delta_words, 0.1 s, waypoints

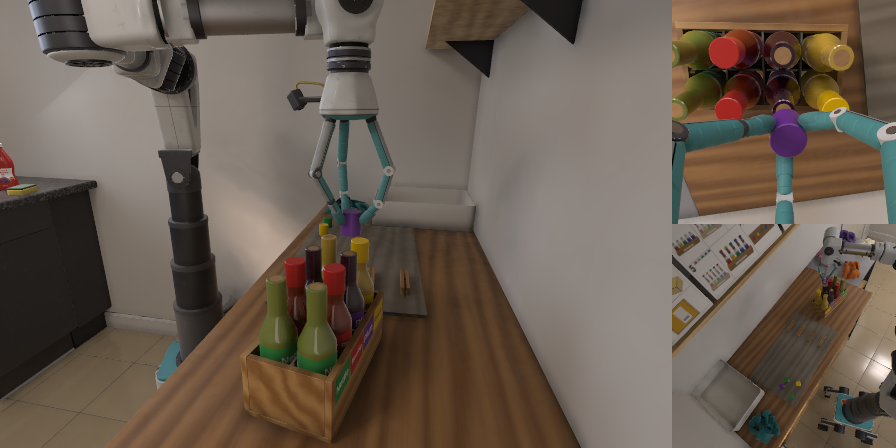R 21 158 533, 2 100 1, 78 -2 63, 24, tips 0 -14 198, 16 11 199, -18 11 199. Base. Camera 427, 0 30 95, 100 -1 0

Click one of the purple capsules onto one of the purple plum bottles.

R left 4 down 27 tipright 2 close 15t499518494i464485484m538483482 B500499500
